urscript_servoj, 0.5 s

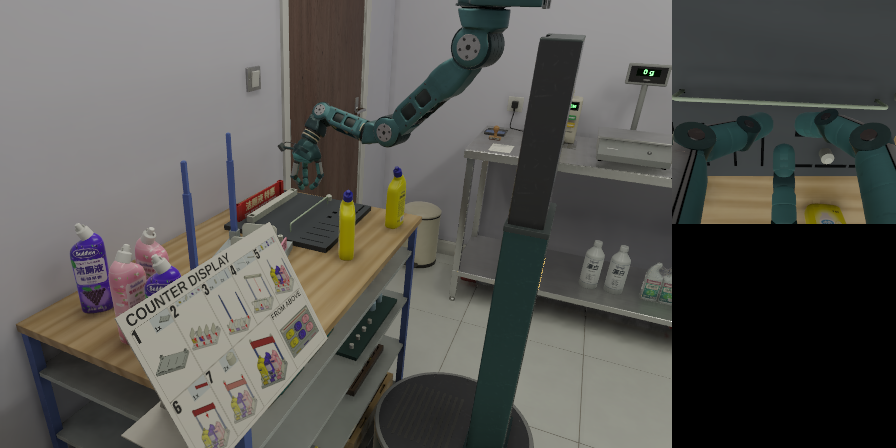R joints 13 37 62 36 -88 102, 604 -64 140, 5 -7 -100, -41 -91 4, 21, tips 0 -19 152, 16 9 152, -16 9 152. Torso joints 834. Base. Camera -178 1353 718, 39 -83 -41, -90 -44 2
servoj([0.2282, 0.6450, 1.0857, 0.6268, -1.5284, 1.7778])
rq_move(219)
set_thumb([0.000, -0.019, 0.152])
set_index([0.016, 0.009, 0.152])
set_middle([-0.016, 0.009, 0.152])
set_torso([0.834])
set_base([0.000, 0.000, 0.0000])

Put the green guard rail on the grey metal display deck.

servoj([0.2713, 0.6628, 1.0371, 0.6745, -1.5095, 1.8300])
rq_move(218)
set_thumb([0.000, -0.018, 0.153])
set_index([0.017, 0.009, 0.152])
set_base([0.000, 0.000, 0.0003])
